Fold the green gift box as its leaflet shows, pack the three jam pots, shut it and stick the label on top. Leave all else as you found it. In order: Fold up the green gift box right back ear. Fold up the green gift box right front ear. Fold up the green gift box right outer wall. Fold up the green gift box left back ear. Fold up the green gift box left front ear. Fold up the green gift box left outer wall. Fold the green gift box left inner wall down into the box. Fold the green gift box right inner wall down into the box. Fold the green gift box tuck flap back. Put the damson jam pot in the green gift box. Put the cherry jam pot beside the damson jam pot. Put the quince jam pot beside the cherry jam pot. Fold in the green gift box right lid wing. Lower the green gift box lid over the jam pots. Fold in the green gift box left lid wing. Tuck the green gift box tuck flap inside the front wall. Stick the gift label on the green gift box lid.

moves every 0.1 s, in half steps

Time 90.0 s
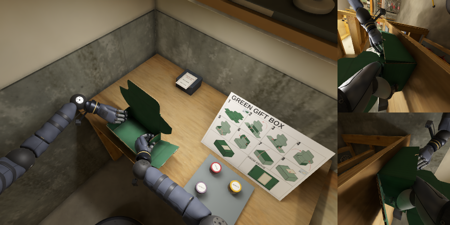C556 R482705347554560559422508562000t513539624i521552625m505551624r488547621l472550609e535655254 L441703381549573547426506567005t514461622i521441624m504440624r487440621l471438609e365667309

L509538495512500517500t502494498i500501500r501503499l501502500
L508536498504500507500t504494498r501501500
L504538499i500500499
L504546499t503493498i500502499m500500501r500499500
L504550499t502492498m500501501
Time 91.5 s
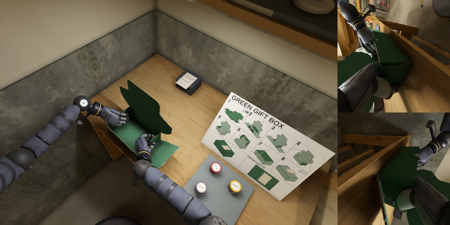C556 R482705347554560559422508563000t513538624i521552625m505551624r488547620l472550609e535655254 L442706380541575551426495567006t513463623i521442624m504442625r488440621l473439609e365667309

Lt503491497m500501499
Rt500521492i498485493r501496498 Lt503488496i500504499m500502499r500501500
Rt500507498i499495498m500499500r500499499 Lt504479492i500509497m500504498r500502499
Rt500499500i501501500m500501500r500501500l500501500 Lt504474489i500512496m500506498r500503499l500501500
Rt501498500i502502500m500502500r500502500l500503500
Rm500502500 Lt504474488i499512495
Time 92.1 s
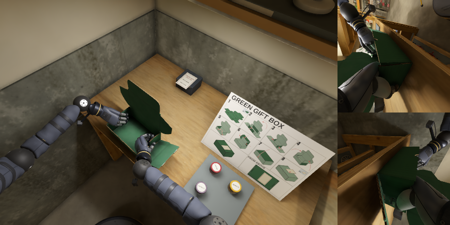C556 R482705347554560559422508562002t513536624i521554626m505552624r488549621l473551609e535655254 L442706380541575552426495567004t514462623i522443624m504443624r488443621l473440609e365667308

Ri501501500m500502500 Ll500501500
Rt500498500i501503500m500503500r500503500l500503500
Rt500497500
R509516502
Rt500498499
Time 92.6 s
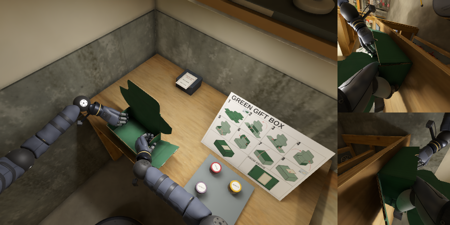C556 R482705347554561559422508562009t513533624i521557625m505555625r488552621l473555609e535655254 L442706380541575552426495567004t514462623i521443624m504443624r488443621l473441609e365667308

Rt500497499i500504500m500504500r500506500l500505500
Rt501497500m500505501r500509501l500508500
R506512500t501495500i500506500m500507500r500509501l500509500
R503494497494500502500t502495500m500505500r499507501l500507500
R500474494486500510500t501494500i500505500m500506500r499507500l500506500e518468511
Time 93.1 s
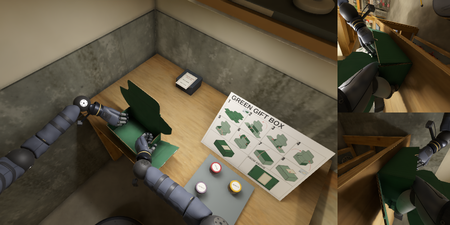C556 R482705346553563557422509562021t515527624i522563625m505563625r488562622l473565609e536654254 L442706380541575552426495567004t514462623i521443624m504443624r488443621l473441609e365667308

R495448491482500518500t501496501i500505500m499506501r500506500l500506500 L504522499
R489434485477500522500t500498501i500506500m499506501r500506500l500506500
R489428478474500525500t500497500i499507500m500507500r500507500l500507500
R492430475475504528500t500498500i499504500m500504500r500504500l500504500
R508438479473512535500t500494500i500507500m500506500r500507500l500506500
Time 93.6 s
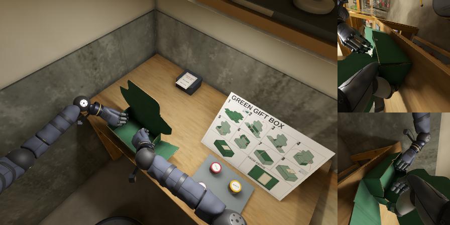C556 R479688339537583542421504562035t515522624i521572625m504572625r487572622l473574609e544641257 L442706380541575552426495567004t514462623i521443624m504443624r488443621l473441609e365667308

R526446484471522542500t500496500i500504500m500503500r500504500l500503500
R542452481471538549500t500493500i500507500m500507500r500507500l500507500
R552458472471552555500t500497500i500503500m500503500r500503500l500503500e537486451
R556468464476560553500t500492500i500507500m500508500r500508500l500505500
R559478461483564547500t500497500i500503500m500503500r500503500
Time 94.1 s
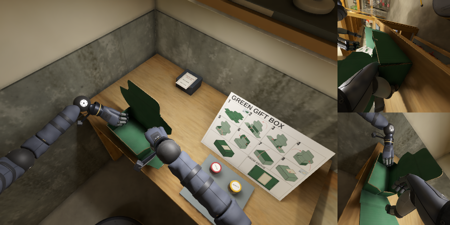C556 R489675330503599512452491587051t515514624i521580625m504580626r487581622l473582610e553635245 L442706380541575552426495567004t514462623i521443624m504443624r488443621l473441609e365667308

R559490455496564537500t500494500i500506500m500506500r500506500l500504500
R558502451509564524500r500503500l500503500
R558516445516568518500l500503500
R559526440519574515500l500502500
R546534446525568513500
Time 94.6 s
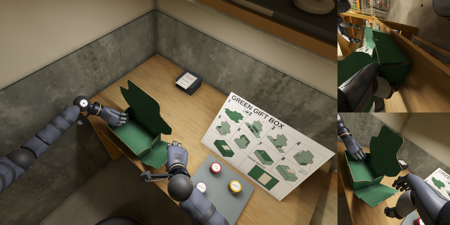C556 R504676315488596525517478596062t515509624i521586625m504585626r487586622l473588610e559642219 L442706380541575552426495567004t514462623i521443624m504443624r488443621l473441609e365667308

R529538458531558512500t500499500r500501500l500501500
R501550477536546508500e463568453
R476560491540536502500m500501500e443586471
R456570499544528499500e422602478
R446576502544526495500t500499500i500501500e407602482
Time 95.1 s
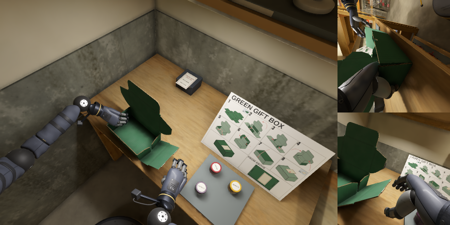C556 R503689309499580560554450568063t515508624i521586625m504586625r487587622l472589609e547662206 L442706380542575552426495567004t514462623i521443624m504443624r488443621l473441609e365667308

R447574504540524494500e403590492
R449566505536520495500e412570500
R468542504524512495500
R489514503510504497500
hold
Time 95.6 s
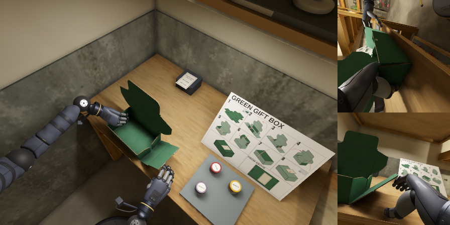C556 R493701310513561578560433543065t515507624i521586625m504586625r487587622l473589609e528677205 L442706380542575552426495567004t514462623i521443624m504443624r488443621l473441609e365667308

R501502504
hold
R494494516497498497500
R487484533496498493500
R480476546495498489500
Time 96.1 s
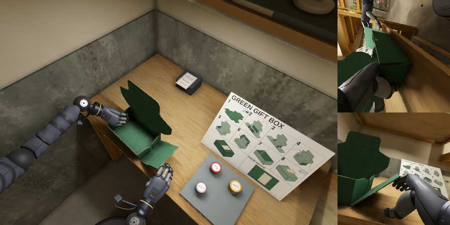C556 R492700313513562577558432545065t515507624i521586625m504586625r487587622l473589609e527678208 L442706380541575552426495567004t514462623i521443624m504443624r488443621l473441609e365667308

R476474551493496485500
R475474554493496483500
R474476552491496484500
R475480547491496484500
R475484543489496485500e486500550
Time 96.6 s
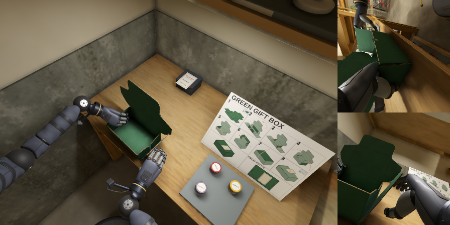C556 R485693326520565573546427551065t515507624i521586625m504586625r487587622l473589609e521680221 L442706380541575552426495567004t514462623i521443624m504443624r488443621l473441609e365667308

R476490539487494483500
R478494536485494479500
R479496534483492478500
R478498532478488475500l500501500
R478502532472478471500
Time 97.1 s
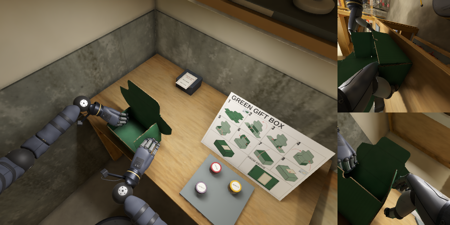C556 R479690334529571564527429565064t515507624i520585625m504586625r487587622l473589609e518679233 L442706380541575552426495567004t514462623i521443624m504443624r488443621l473441609e365667308

R478508532467468468500t500502500i501499500m500498500r500498500l500499500e526470544
R485514532463456467500t500505500i502498500m500499500l500498500e545456545
R495520531459450469500t501511500i501494500m500497500r500496500l500496500e557446543
R500522527458454473500t501519498i501489499m500495499r500494500l499496499e552440547
R503522524457460475500t502529495i500485499m500492499
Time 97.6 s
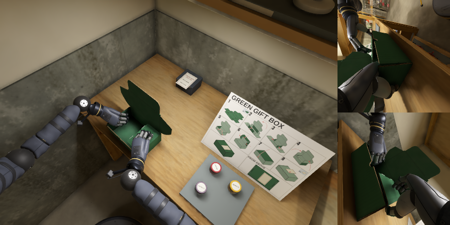C556 R476694341530581550479455587053t514514624i520581625m504583625r487582622l473582611e529667245 L442706380541575552426495567004t514462623i521443624m504443624r488443621l473441609e365667308

R507522523465458475500t503527495i500487499
R511520524477454473500t504528494i500485498m500491499r500496500l500498499
R513520521487454472500t505523494m500492499r500492500l500492500
R512522519492458473500t505519495r500492500 Lt504473488m501504498r500501500l500501500
R508520514490472474500t503515497i501495499m500498500
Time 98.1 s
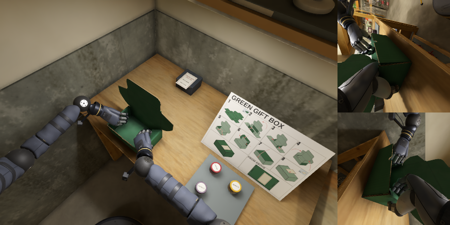C556 R479698344534582546437484576028t515526623i520568624m504571624r487573622l473574610e539652253 L442706381540575553425494566004t514464624i521444624m504445624r488444621l473441609e365667308

R503520511487488472500t502513497 Lr500501500
R501520510486498475500t502516496i500496499m500499500 Lr500501500
R503518510489500478500t502518495i500496499e481486533
R504516507492500481500t503519494i500495499m500498499e485488526 Lr500501500
R504516507495498483500t503522493i500493499m500495499r500499500l500499500
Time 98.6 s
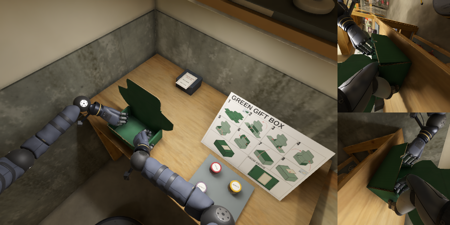C556 R480700344550577540432506573021t515531622i521563623m504569624r487571622l473573610e536646261 L442706381540575553425494565004t514464624i521444624m505445624r488445621l473442609e365667308

R504514507497496489500i500492498m500494499r500495500l500494500 Lr500502500
R508514506501496496500t502521493i500491498r500494500
R514516504505494503500t502522493i500490498m500496500r500495500l500495500
R517516501509490508500r500497500l500497500 Lm500504498r500502499
R518518503509490508500i500487497m500497500r500498500
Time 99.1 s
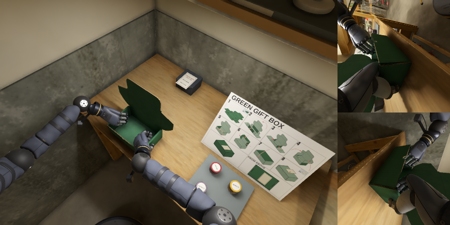C556 R481700344548574547427505568016t516534622i521565624m504563623r487564622l473566610e538646259 L442706381540575553425494565004t514464624i521444624m505445624r488446621l473442609e365667308

R518518505506494506500t502520493i500484496m500495499r500497500l500497500
R516518506503498503500
R515518508
hold
R515516508t501518493m501494497
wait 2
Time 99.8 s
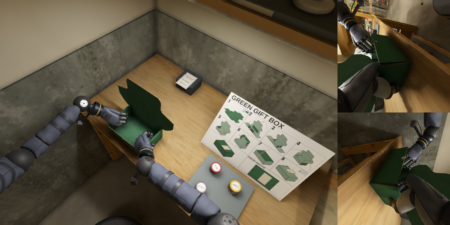C556 R481700344544574552424500565015t516535622i521566625m504563624r487561622l473563610e540647256 L442706381540575553425494565004t514464624i521444624m504445624r488446621l473442609e365667308

hold
R514516506502502506500
R516514506508502512500
R518514503511502515500
R518512503512502517500t501517494i499483494m500493497r501496499
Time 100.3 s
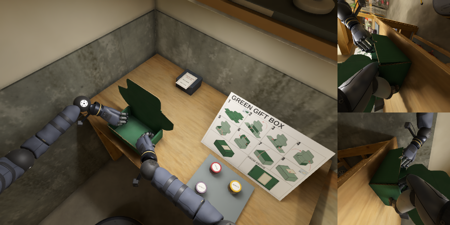C556 R482700343536574557424488564014t515536621i522565625m504564624r487563622l473563610e542649251 L442706381540575553425494565004t514464624i521444624m504445624r488446621l473442609e365667308

R518510503513502517500
R518508503513504517500t502515495i498483494m500491496r501494498
R518508503510504514500
R516508504507502508500r500492497
R516506504504502505500
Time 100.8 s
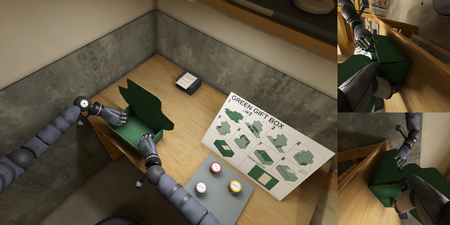C556 R482700343527572563426474562013t514537621i521564625m504565624r487564623l473563610e543655243 L442706381540575553424494565004t514464624i521444624m504445624r488446621l473442609e365667308

R514506504
hold
Rt504514496i500485495
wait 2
R507506502t502507498i499492498m500495498r500495498
R502508501500504500500t500500499i499500500m500499500r500499500
R500510506495502497500t500499500i500501500m500501500r500501500l500501500
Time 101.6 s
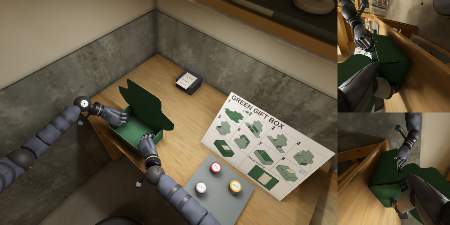C556 R482700343528573563426474563016t513535622i521565625m504565625r487565623l473563610e543655243 L442706381540575553425494565004t514464624i521444624m504445624r488446621l473442609e365667308

R499514511488498495500
R499520517476494491500t501500500i500501500m500502500r500502500l500502500
R499522523468492485500m500501500r500501500
R498518521470492484500t501494500i500505499m500505500r500508499l500509500e492432571
R499514517476494489500t502495502i500500499m500498501r500497499l500501500
